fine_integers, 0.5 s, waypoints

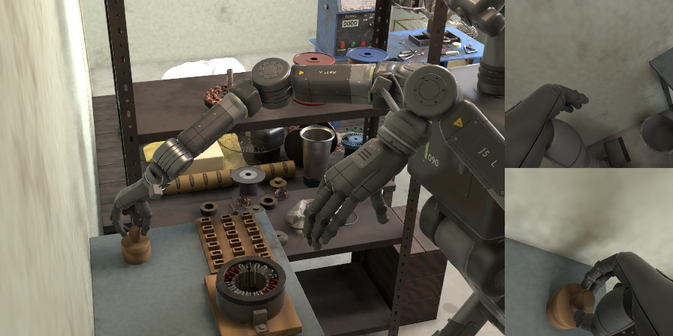R 655 -361 72, 0 0 -100, 90 -43 0, 30, tips 15 24 124, 24 70 125, 6 69 125, -10 40 66, -22 39 59. L 424 239 431, 0 0 -100, -100 0 0, 96, tips 15 12 123, 21 -106 124, 4 -106 125, -13 -107 122, -28 -104 102. Camera 806 901 964, -29 -81 -50, -94 34 0
65484,-36109,7214,26539,16745,7,3033,1520,2402,12433,2352,6951,12537,633,6920,12508,-970,3991,6609,-2150,3867,5929,42422,23890,43134,22217,-22207,-28,9600,1508,1198,12309,2107,-10568,12423,399,-10622,12529,-1253,-10688,12155,-2813,-10440,10220

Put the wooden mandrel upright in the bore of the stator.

65451,-36147,6787,26528,16746,23,620,1530,3135,12340,2351,6275,12537,632,6370,12415,-977,3996,6625,-2083,3937,5915,42399,23900,43146,22214,-22207,-25,9600,1508,1198,12309,2107,-10568,12423,399,-10622,12529,-1253,-10688,12155,-2813,-10440,10220
